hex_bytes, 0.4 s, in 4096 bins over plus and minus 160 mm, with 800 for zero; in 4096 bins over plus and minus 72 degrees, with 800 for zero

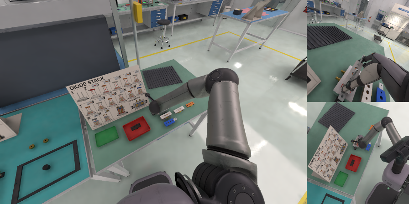R 51 590 444, -22 88 42, 87 -1 49, 56, tips 13 -7 104, 13 86 105, 6 37 52, -9 36 46. Base. Head -18 52. Camera 671, 0 79 61, 100 0 0

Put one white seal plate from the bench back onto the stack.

7CA7FF8648008008007F18067EE7F98007F37FE800800800800800800800800800800800
